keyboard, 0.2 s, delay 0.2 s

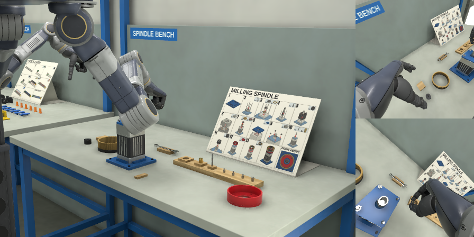R -95 339 1543, 0 100 0, 66 0 75, 0, tips 15 36 124, 16 56 126, 7 45 63, -10 43 56, -22 42 51. L -412 232 1823, 17 94 -30, -86 0 -51, 96, tips 15 8 124, 24 -102 126, 6 -102 125, -10 -40 66, -21 -40 59. Base. Camera 1382, 0 22 98, 100 -1 0

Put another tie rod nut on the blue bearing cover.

R> a6 f13 w3 L> x1
